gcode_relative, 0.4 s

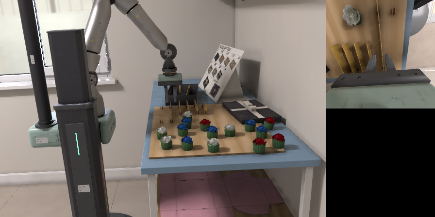R 146 -370 81, 0 0 -100, 2 100 0, 26. Camera -1297 -344 475, 96 1 -29, -1 -100 -6

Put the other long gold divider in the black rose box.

G91 G1 X-10.2 Y3.6 Z-1.6 A0.1 B-0.4 C0.5 S26.1
